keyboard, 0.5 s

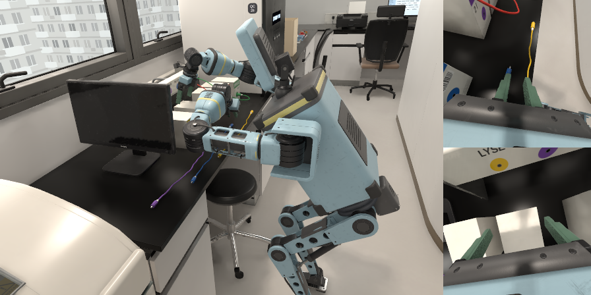R -213 478 1505, -32 94 11, 36 1 93, 110. L 20 568 1468, 22 75 62, 94 0 -34, 27. Base. Camera 1504, -3 45 89, 100 6 0

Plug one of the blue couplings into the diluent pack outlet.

L> a17 f46 w30 e3
